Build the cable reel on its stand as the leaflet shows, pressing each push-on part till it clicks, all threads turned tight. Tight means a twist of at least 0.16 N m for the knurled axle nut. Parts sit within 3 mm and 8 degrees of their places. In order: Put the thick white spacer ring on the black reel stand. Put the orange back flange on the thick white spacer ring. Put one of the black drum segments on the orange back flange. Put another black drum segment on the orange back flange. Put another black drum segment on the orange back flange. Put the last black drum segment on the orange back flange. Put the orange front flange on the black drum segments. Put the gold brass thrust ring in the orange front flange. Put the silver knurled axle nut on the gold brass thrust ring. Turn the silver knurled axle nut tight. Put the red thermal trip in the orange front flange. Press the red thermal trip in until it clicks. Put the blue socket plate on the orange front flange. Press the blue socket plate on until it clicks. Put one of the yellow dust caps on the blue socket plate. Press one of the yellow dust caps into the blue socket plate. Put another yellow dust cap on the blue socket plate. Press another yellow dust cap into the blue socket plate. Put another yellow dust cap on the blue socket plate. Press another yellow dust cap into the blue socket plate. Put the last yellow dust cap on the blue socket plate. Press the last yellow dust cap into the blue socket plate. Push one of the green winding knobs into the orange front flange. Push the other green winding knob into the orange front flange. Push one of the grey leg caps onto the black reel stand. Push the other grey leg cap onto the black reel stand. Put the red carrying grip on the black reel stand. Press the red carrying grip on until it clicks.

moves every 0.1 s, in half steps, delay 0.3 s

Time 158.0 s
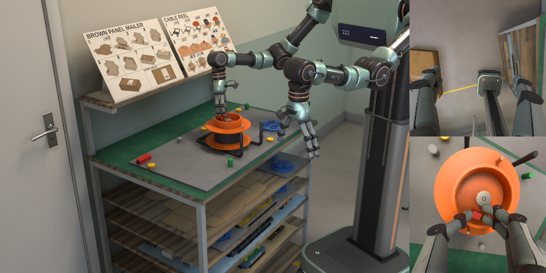C523 R514669717508598481477483404015t500483646i512515647m488515647e582619761 L565641565500600500448500585126t500575645i512426647m488426647e632598606

R502496502508464506500t500506500i500495500m500494500
Rt500506500i500495500m500495500
R504506500t500502499i500498499m500498499
R502518500500500500500t500506497i500495498m500494498
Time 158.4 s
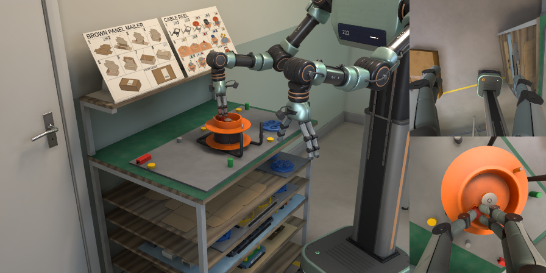C523 R513669717508599491511490401002t500490646i512510647m488508647e581619755 L565641565500600500448500585126t500575645i512426647m488426647e632598606

R502526500t500510495i500492497m500492496
R504532500t500512494i500490496m500490495
R506534502t500511495
R506534502m500491497
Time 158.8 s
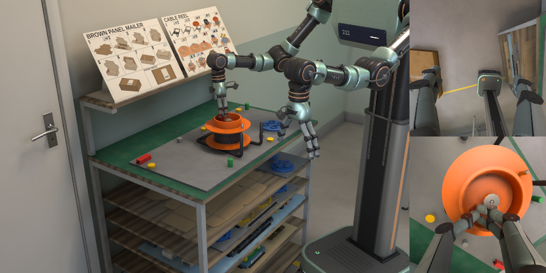C523 R513670717507599492515491402000t500496644i512505646m488504646e581619754 L565641565500600500448500585126t500575645i512426647m488426647e632598606

hold
hold
R504510502t500508497i500494497m500492498
R508486502t500501500i500500499m500499500
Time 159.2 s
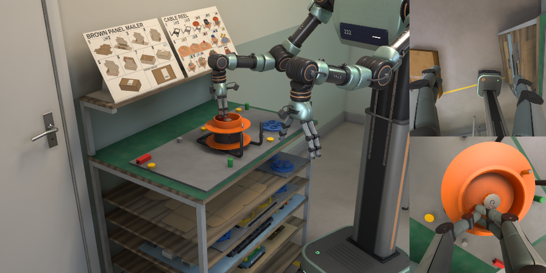C523 R513671717506600492516491402000t500497643i512503645m488503645e582619754 L566640565500600500448500585126t500575645i512426647m488426647e632597606

R518468510502496496500t500493501i500506500m500506501
R538458524502490500500t500490501i500508501m500509501
R569466545502484502500
R595482561502478504500i500505501
